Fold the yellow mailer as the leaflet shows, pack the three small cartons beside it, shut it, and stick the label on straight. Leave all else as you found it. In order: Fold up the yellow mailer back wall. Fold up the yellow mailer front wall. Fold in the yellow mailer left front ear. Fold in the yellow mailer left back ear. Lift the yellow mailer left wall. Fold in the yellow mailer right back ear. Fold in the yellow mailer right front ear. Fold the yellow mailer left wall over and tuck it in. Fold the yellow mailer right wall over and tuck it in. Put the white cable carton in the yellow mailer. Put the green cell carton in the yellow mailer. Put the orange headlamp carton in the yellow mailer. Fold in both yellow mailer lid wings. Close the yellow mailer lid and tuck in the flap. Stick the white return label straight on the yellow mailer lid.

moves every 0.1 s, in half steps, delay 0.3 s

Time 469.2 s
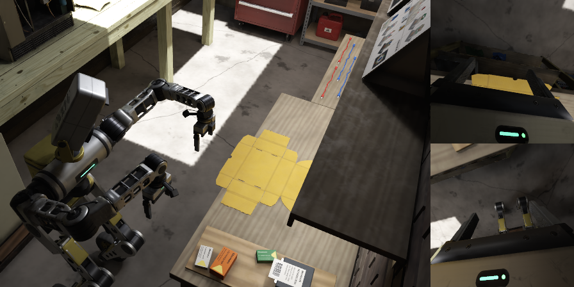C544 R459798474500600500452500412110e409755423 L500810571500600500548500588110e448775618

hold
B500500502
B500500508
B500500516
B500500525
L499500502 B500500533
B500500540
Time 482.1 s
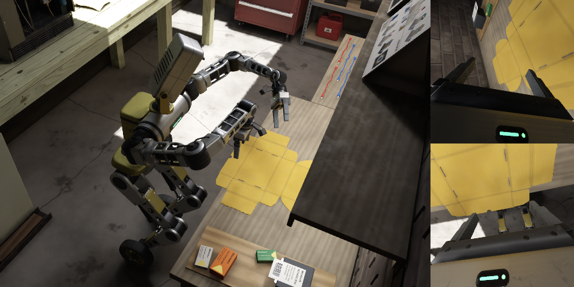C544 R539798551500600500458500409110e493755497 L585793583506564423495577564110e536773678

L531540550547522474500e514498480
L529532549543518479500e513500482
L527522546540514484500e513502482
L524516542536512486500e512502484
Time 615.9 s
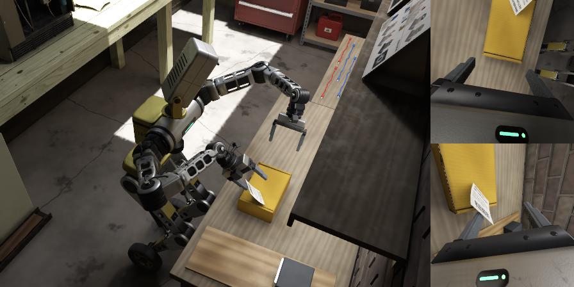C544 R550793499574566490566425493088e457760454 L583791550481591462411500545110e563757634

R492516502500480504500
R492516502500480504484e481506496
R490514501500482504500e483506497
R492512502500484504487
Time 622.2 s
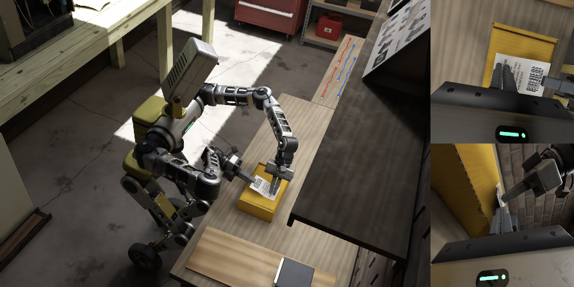C544 R553815519586521453519402491000e504776479 L571819508481590462411500545005e563768599

hold
hold
hold
hold
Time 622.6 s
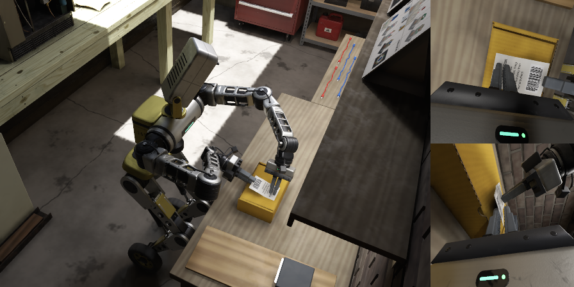C544 R553815519586521453518402491010e504776479 L571819508481590462411500545005e563768599

R487500506
R476500514e514472527
R472498516e520432549
R474498513e517426554
R483500506e509456533
hold
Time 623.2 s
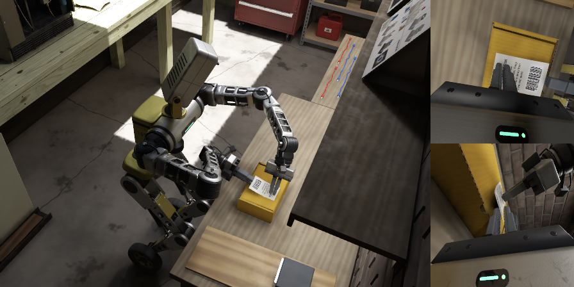C544 R549815521586520453518402491010e506769484 L571819508481590462411500545005e563768599

hold
hold
hold
hold
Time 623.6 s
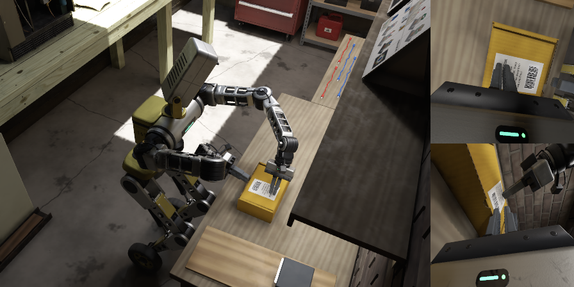C544 R546814523586520453518402491010e507763489 L571819508481590462411500545005e563768599

R503502499
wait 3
R516458489505496507514 L499494502503500499523
R528418472508492514540e419422432 L494478503
R524422447508480514540e376420407 L472472512
R519444428505468515540e342454386 L454480524
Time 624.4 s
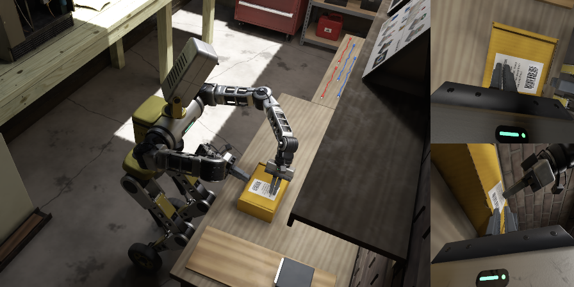C544 R547814523586522453520402491010e504760486 L571819508480590462411500545005e563767599

R516458417504462514532e324492390 L447496527
R514464413503462511531 L448508525
R514468413503464511500 L467514517
R513470415504466514500e376534467 L489518507
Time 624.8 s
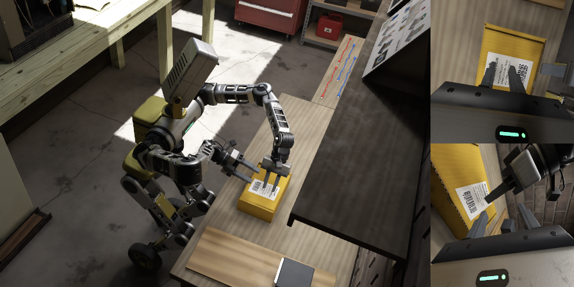C544 R553798509589534470532406490082e472749463 L564814512481591462411500545028e564763605

R510474439502474508500e424530483 L499522502
R505486475502488501500 L500524500e501504498
L500516500
L500510500
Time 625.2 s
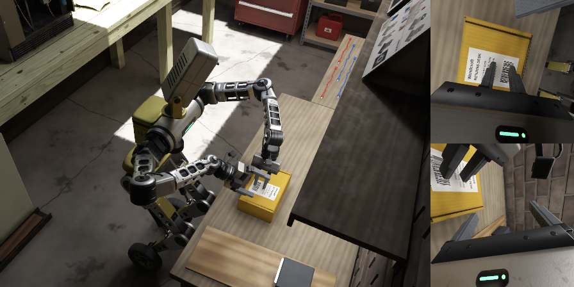C544 R555791490590542494542409498110e445756455 L558818515481591463411500545028e564763607

hold
hold
R500500500 L500510500500500500500
L500512500499500495500
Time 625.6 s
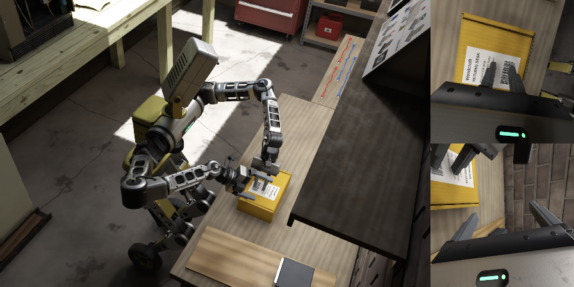C544 R556790489591542497542409499110e444757454 L558819515481591462411500545028e564763607

L500512500496500491500
L500510500497500494500
hold
hold
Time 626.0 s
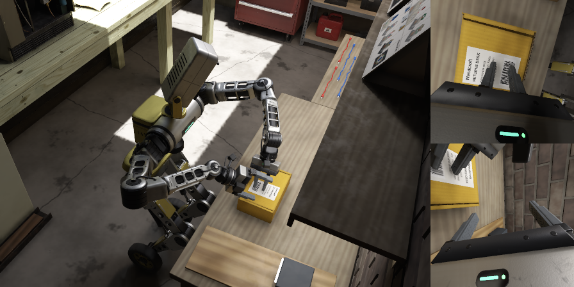C544 R556790489591542497542409499110e444757454 L558819515485590460411505545028e564762609

L504478505
L510448515503502499522
L526434538
L541442564500500500540
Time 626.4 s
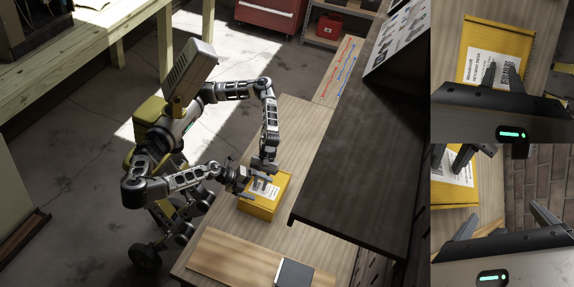C544 R556790489591542497542409499110e444757454 L558818515486590460411506545028e564761609

L549448575
L551452576500500500520
L551454576e495494564
L549456578500500500520e492492558
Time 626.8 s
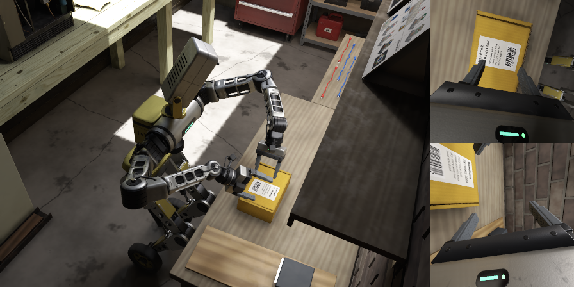C544 R556790489591542497542409499110e444757454 L566804528486590460411506545070e564757621

L549454578e490492552
L548458572
L529476542
L509494512
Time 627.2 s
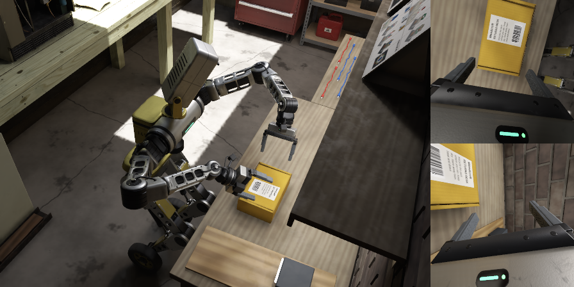C544 R556790489591542497542409499110e444757454 L577794545486590459411506545110e563756635

L500500500
hold
hold
hold
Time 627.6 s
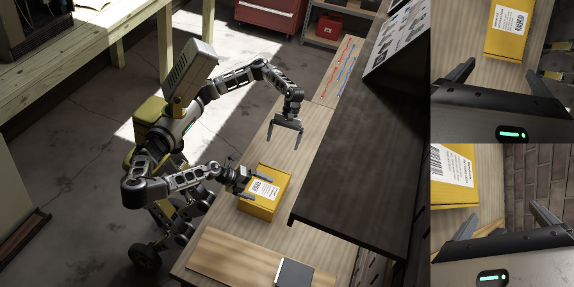C544 R556790489591542497542409499110e444757454 L581791550486590460411506545110e562756638

hold
hold
hold
hold
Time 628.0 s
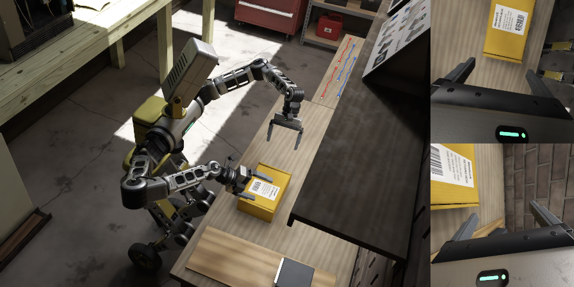C544 R556790489591542497542409499110e444757454 L581791551486590460411506545110e562756638

hold
hold
hold
hold
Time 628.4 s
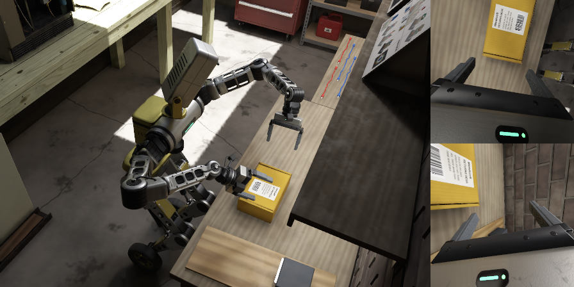C544 R556790489591542497542409499110e444757454 L581791551486590460411506545110e562756638

done
